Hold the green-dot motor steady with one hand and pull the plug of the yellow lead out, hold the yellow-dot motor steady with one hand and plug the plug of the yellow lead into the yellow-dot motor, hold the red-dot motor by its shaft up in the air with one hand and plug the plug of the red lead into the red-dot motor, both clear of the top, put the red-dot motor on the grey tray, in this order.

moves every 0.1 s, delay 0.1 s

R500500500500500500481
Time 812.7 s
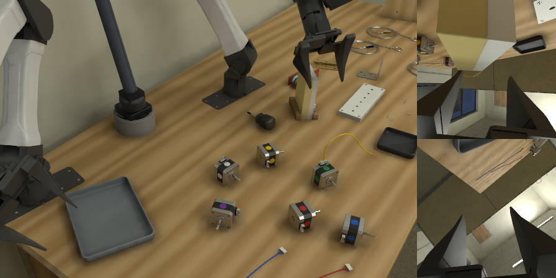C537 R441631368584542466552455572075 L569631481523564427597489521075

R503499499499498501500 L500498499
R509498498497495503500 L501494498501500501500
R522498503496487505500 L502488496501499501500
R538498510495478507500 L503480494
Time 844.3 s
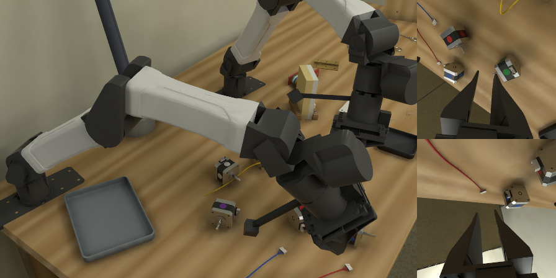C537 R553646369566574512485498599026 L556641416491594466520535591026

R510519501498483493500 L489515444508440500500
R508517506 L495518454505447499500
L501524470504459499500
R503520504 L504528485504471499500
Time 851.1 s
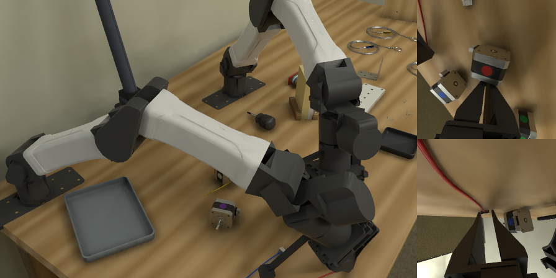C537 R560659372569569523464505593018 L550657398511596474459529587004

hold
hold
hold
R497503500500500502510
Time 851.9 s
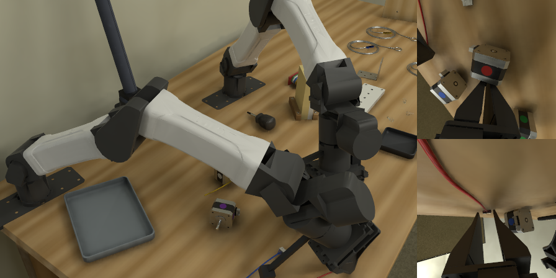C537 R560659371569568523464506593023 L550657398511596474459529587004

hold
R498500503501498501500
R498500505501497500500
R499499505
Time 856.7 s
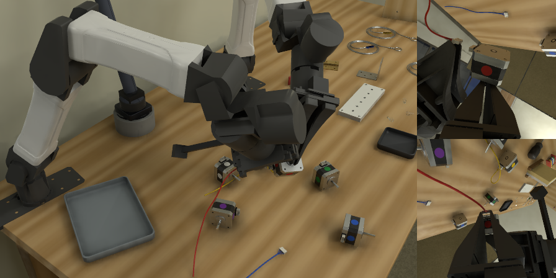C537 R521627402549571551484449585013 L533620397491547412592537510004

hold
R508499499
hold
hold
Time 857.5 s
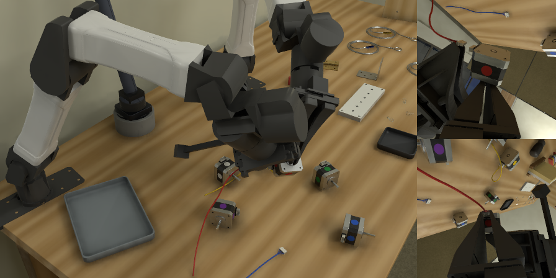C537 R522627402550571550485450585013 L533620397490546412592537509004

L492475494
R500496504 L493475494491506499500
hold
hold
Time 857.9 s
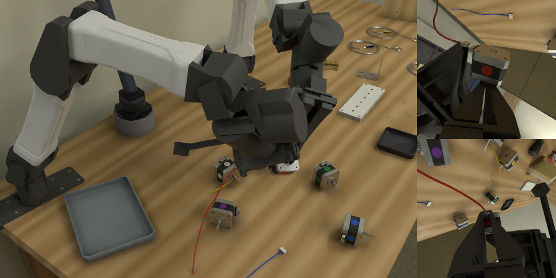C537 R522627402549571551487448585013 L532619397486546412592538505004

hold
L498476494
hold
hold
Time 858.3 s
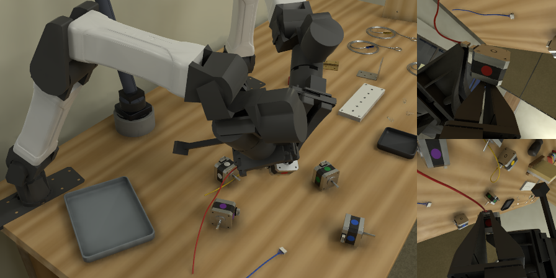C537 R522627402549571551488448584013 L531619397486546412592538505004

R503497501501501499500 L500477493491502497500
R504497500500501499500 L501477493491502496500
R504497499
hold
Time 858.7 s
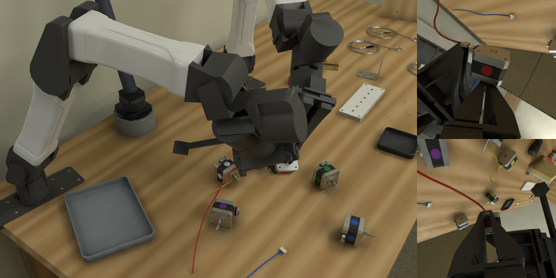C537 R522627402549571551488447584013 L532619397486546412592538504004

R504498499500501499500
hold
hold
hold
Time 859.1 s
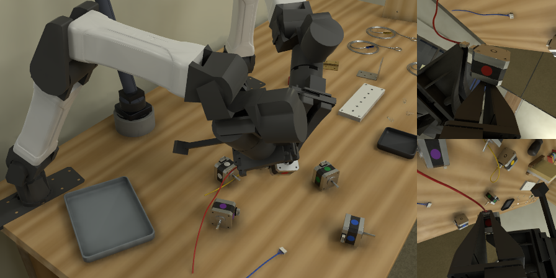C537 R522627402549571551488447584013 L532619397486546412593537504004

R505498499
hold
hold
hold
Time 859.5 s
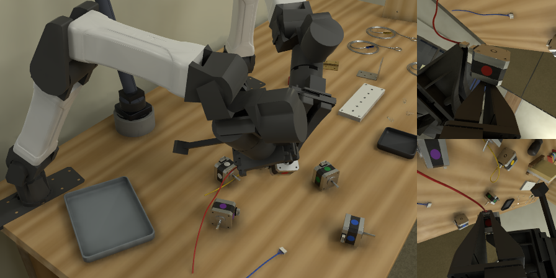C537 R522627402549571551489447584013 L532619397486546412593537504004

hold
hold
hold
R505497498
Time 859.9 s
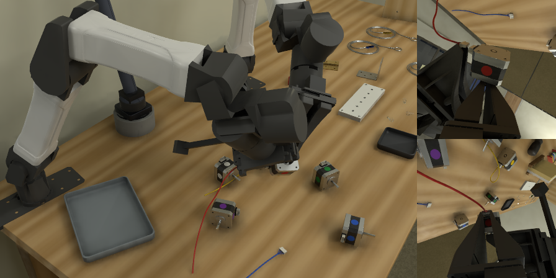C537 R522627402549571551489447584013 L532619397486546412593537504004

hold
hold
hold
R505498499500501499500
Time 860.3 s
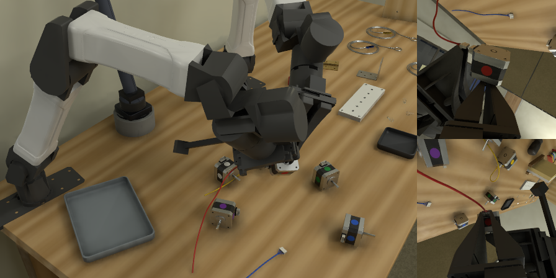C537 R522626402549571551488447584013 L532619397486546412593537504004

hold
hold
R502499499499500499500 L500477493492500499500
R501499499498498499500 L499476493492500501500
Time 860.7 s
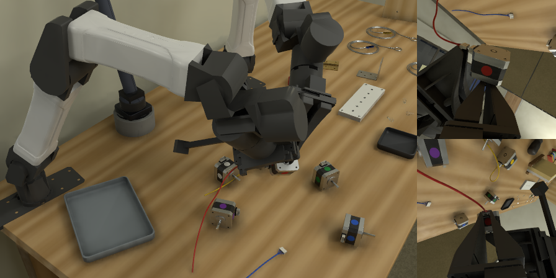C537 R522626402549571551489447584013 L532619397486546412593537504004

hold
hold
L499476493492500501500
hold
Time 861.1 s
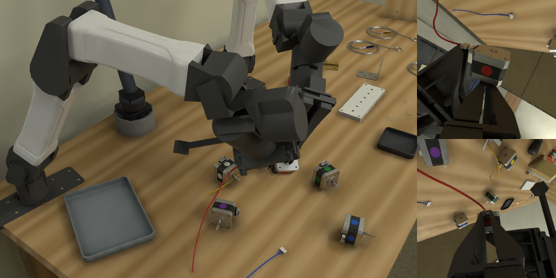C537 R522626402549571551488448584013 L532619397486546412593538504004

hold
R501499499 L496477493492501500500
L493477492492502499500
L491477492492503499500
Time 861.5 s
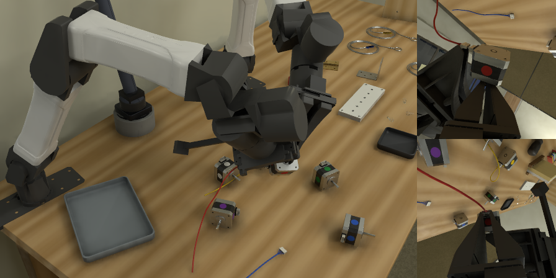C537 R522626402549571551487448584013 L531619397485546412592538504004

R502499499499499499500 L489477492
R507497499499499497500 L480474492491506501500
R514496499499499494500 L472470493490509504500
R521493499498498490500 L464466493489512507500
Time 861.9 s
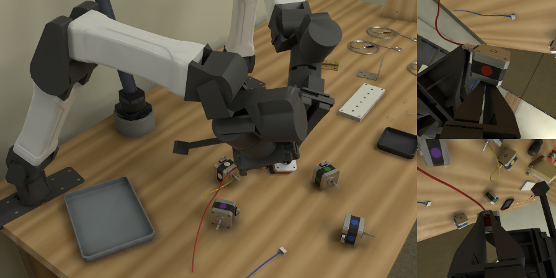C537 R522626402549571551487448585013 L530619397485546412592538503004

R527492499497498487500 L457463494489514509500
R528491499 L456463494489515509500
L456463495
L457463495
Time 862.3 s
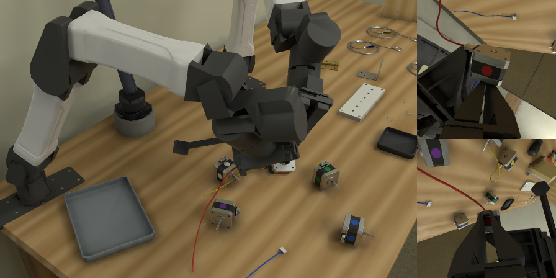C537 R522626402549571551487448584013 L529619397484545412592538503004

R527492499497498487500
hold
hold
R522489499498500488490 L468465494489511507500
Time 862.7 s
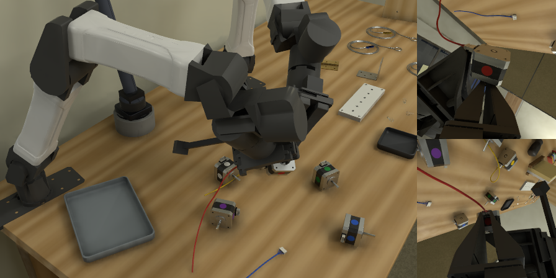C537 R522626402549571551487448584013 L529619397484545412592538502004

R519487500498502488500 L475466493489509506500
R525483499497501484500 L466463494489512508500
R535481499496500479500 L451457495488517512500
R554480499494498473500 L428449499487525518500
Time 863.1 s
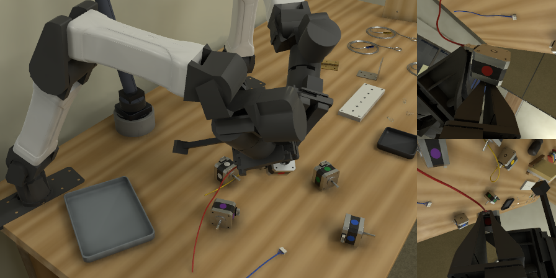C537 R522626402550570550488448584013 L529619397484545412592538503004

R572479499492496466500 L405441505487533524500
R585473500490494460500 L386433512487540529500
R594467501488492454500 L372427518487546533500
R594466501488492453500 L369427520487547534500
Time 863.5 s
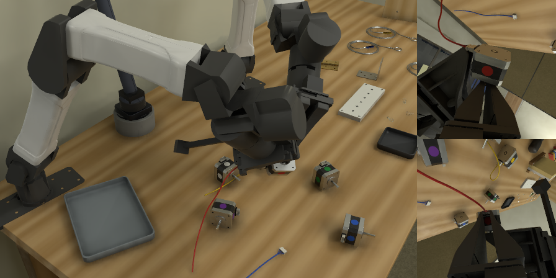C537 R523626402552570550488448585013 L528618396483544412592539502004

R588467500489492456500 L376430519488545532500
R571477499491494465500 L403440510488535525500
R550488498493497477500 L436452501488523516500
R528497497496499489500 L470464497490511507500
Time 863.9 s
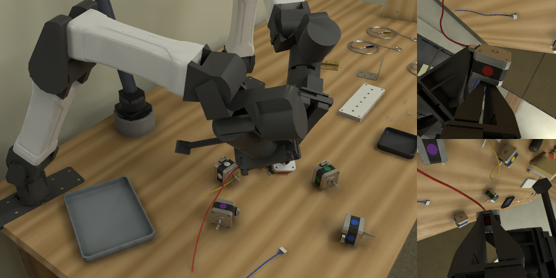C537 R524626403552569550488448585013 L528618396482544412592540501005

R510503498498501498500 L498474494491502500500
R506504498499501500500 L503475493492500498500
R506504498498501500500 L502475493
hold
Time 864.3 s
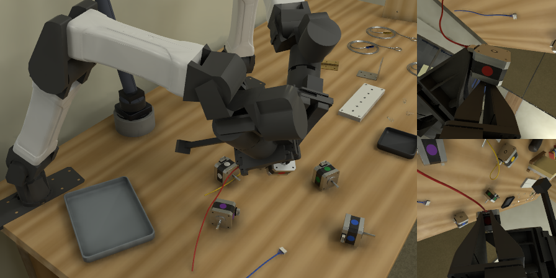C537 R523626403551570550489448585013 L529619397484545412592538502004

hold
R495500497499501502500 L507477493492498497500
R486496495500502504500 L514479494492496495500
R483495495 L515479494
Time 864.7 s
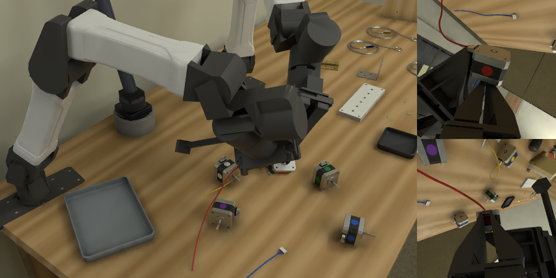C537 R523626402551570550489448585013 L530619397485545412593538503004

R484494495 L513479493
R490493497499501501500 L504477493492499497500
R495492497499500499500 L496474493491502499500
R496492497498500498500 L494474493491502500500
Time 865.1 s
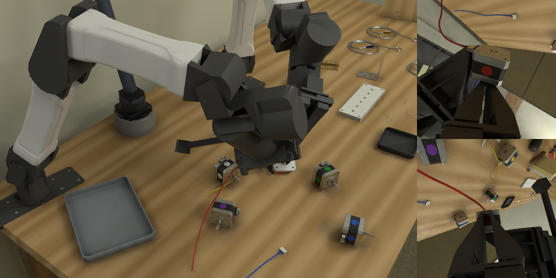C537 R523626402551570549490448585013 L531619397485545412593537504004

hold
hold
R496492497498500498515
hold
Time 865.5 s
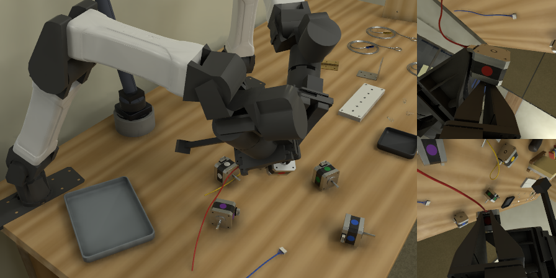C537 R523626402551570549490448585015 L530619397484545412593538503004

hold
hold
R496492497499500499500
R494492497501499502500
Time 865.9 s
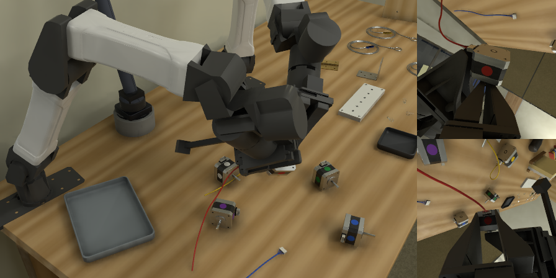C537 R523626402551570549489448585028 L530619397484545412593538503004

R491488495502499504500
R484471489502500502500
R476456481501502499500 L496476493492501501500
R460460471500508499500 L486485492498498506500
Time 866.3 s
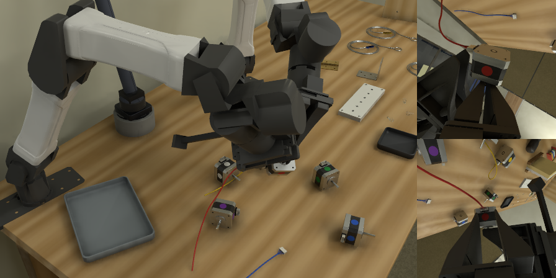C537 R521622401551570549490448585028 L530619397484545412593538503004

R442469465499515501500 L472496491505495512500
R429472465498519501500 L451507490515491522500
R422475469498522500500 L430518491524486530500
R426480473498522500500 L416526492531481535500
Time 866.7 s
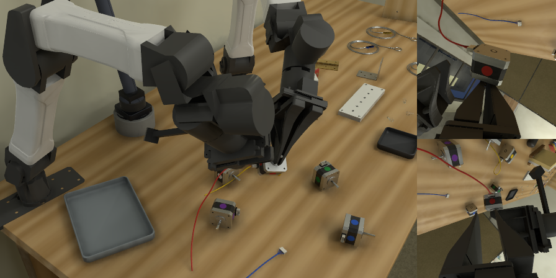C537 R508615391556571543500448585028 L524620396483549414589544507004

R433487475499522500500 L409532498537475537500
R437493477500523502500 L407533504541470535500
R437495479501524503500 L408531506543465531500
R435495480501525503500 L410528507542462526500
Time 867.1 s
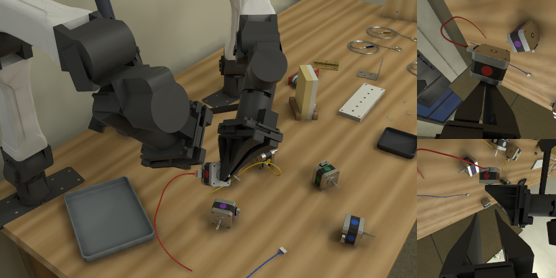C537 R489611385563571532517448584028 L500630395477567429572560534004

R434493480501527503500 L411527509541459521500
R435492481501528503500 L413528511539458515500
R436491482501529503500 L415531513537457509500
R438490482502530502500 L425534511533460504500
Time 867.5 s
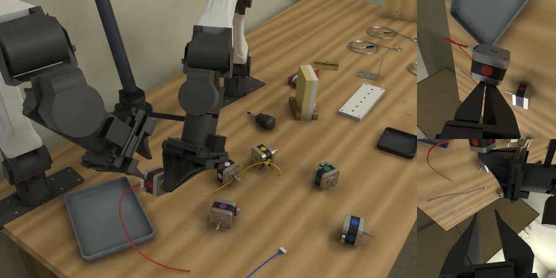C537 R473609378568571515537448577028 L474637397480584450548553570004

R439489482502530502500 L438536507527464500500
R443490483502529502500 L456534498519471499500
R449491487503526502500 L473531490511479500500
R460494493504521502500 L486524486
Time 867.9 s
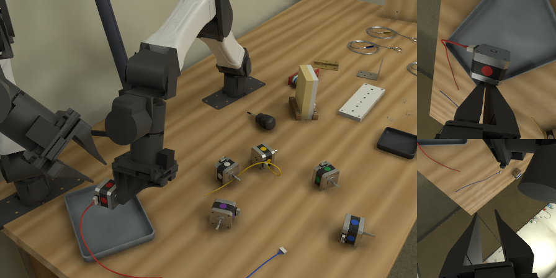C537 R458605371570571496556449565028 L455647398489594467527535590004

R471497498504515502500 L494516485
R481500502504510502500 L498514489501493500500
L499514494501496500500
L501516498501497499500
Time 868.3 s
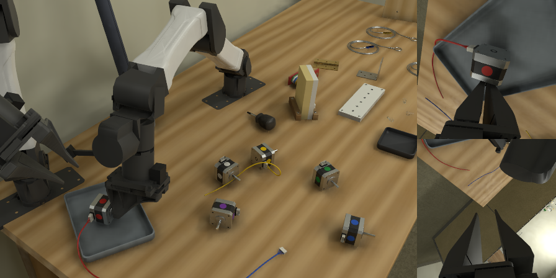C537 R450604368568572487565448556028 L453654396494595471520530593004

L503518500502498499500
L504520502503498498500
L506523504504498497500
L506523504
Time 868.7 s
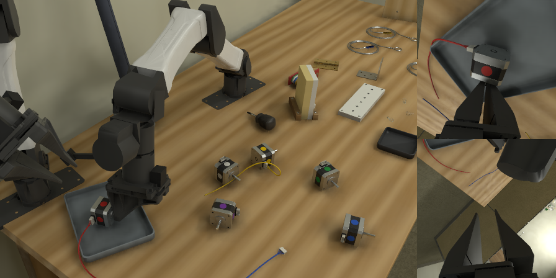C537 R449604369568572487565448555028 L453655396494596471519529594004

hold
hold
L505523504504498497515
hold
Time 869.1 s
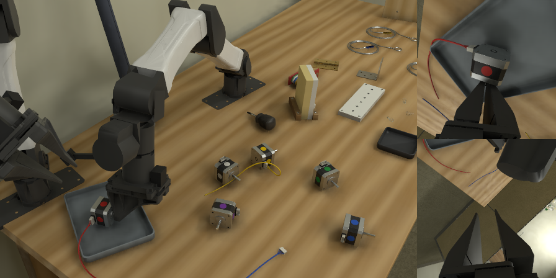C537 R449604369568572487565448555028 L453655396494596471519529594005

L505522504
hold
L505503500501499499500
L507478495497500501500
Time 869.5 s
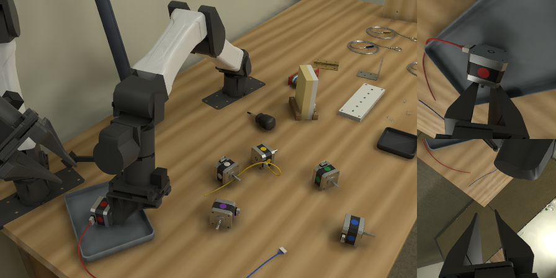C537 R449604369568572487565448555028 L454657397495596473519528594019

L511458493495501502500
L515444495495501503500
L525433498494499503500
L537426504491494503500
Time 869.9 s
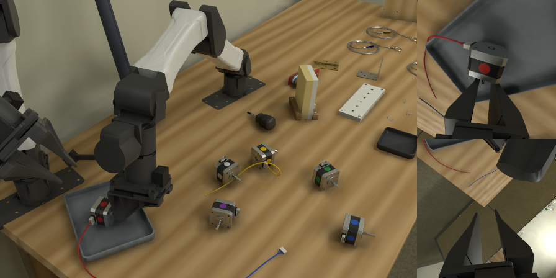C537 R449604369568572487565448555028 L455654396495596473519528594019

L545426513489491504526
L549433523489489504500
R496501503 L547445526490489503500
L541457522492490502500
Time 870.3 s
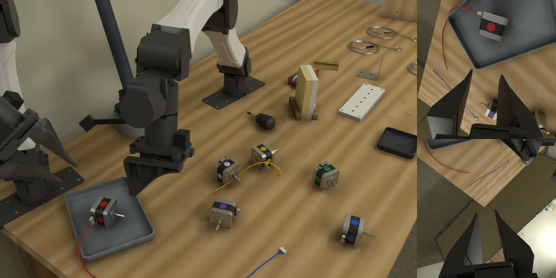C537 R449604369568572487565448555028 L466636400495594466512535593045

L531467515494492502500
L523475509496494501500
L517482505
R496501503 L512487503
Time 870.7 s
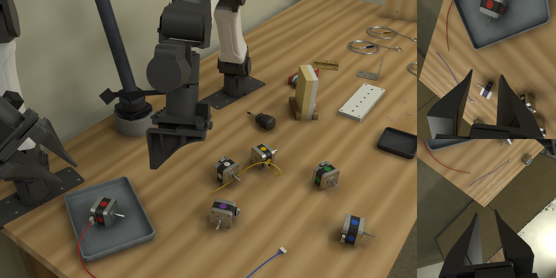C537 R449604369568572487565448555028 L474628405496592461506539592045

hold
hold
L506494504499498500500
hold
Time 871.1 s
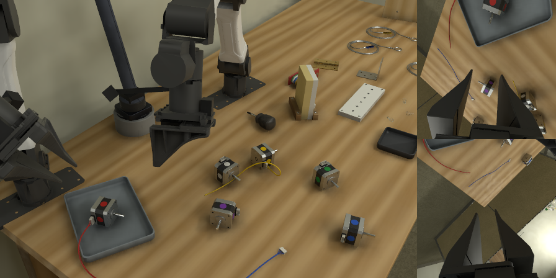C537 R449604369568572487565448555028 L475627405496592461505540592045

hold
hold
hold
hold
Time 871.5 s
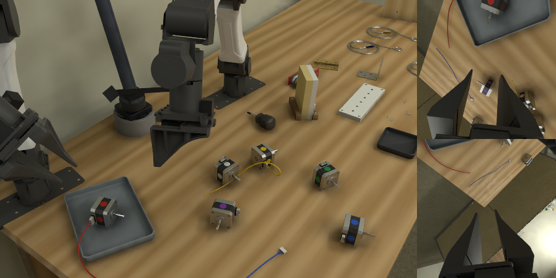C537 R449604369568572487565448555028 L476627405496592461505539592045

hold
L505492501
hold
hold
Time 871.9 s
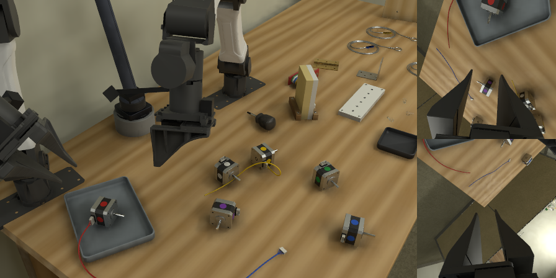C537 R449604369568572487565448555028 L476627405496592461505539592045

hold
hold
hold
hold
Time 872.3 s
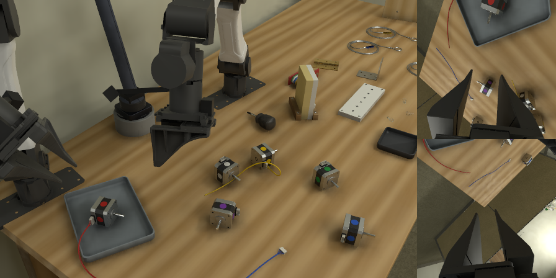C537 R449604369568572487565448555028 L476627405496592461505539592045

hold
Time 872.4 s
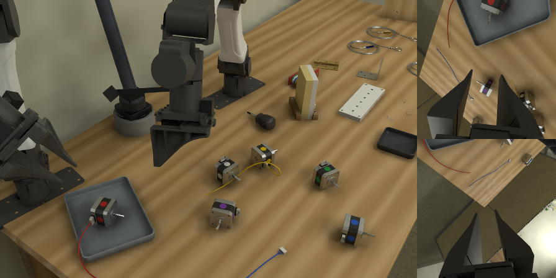C537 R449604369568572487565448555028 L476627405496592461505539592045

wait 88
L504492501
hold
hold
hold
hold
hold
hold
hold
hold
hold
hold
hold
hold
hold
hold
hold
hold
hold
hold
hold
hold
hold
hold
hold
hold
hold
hold
hold
hold
hold
hold
hold
hold
hold
hold
hold
hold
hold
hold
hold
hold
hold
hold
hold
hold
hold
hold
hold
hold
hold
done
